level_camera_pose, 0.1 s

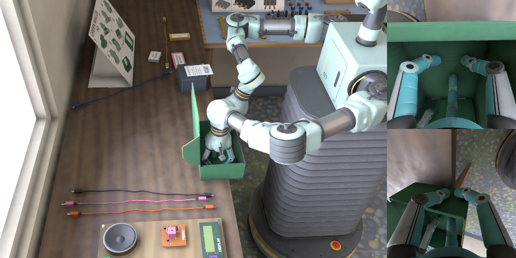R 154 1053 1125, -33 94 -8, 86 26 -44, 22, tips 0 -12 146, 12 8 148, -26 15 150. L 117 1074 965, 0 100 1, -81 0 -58, 42, tips 0 28 147, 26 -16 147, -26 -12 147. Base. Camera 1892, 2 69 72, 100 -3 0
R539763531467594492586526456022t500500500i500500500m500500500 L529769491500600501419500442042t500500500i500500500m500500500 B500500500

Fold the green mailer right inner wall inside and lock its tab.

R538763531467594492586526456007t500494501i494491496m506497498 L530772491500600500419500441050t500502501i503490503m499500502
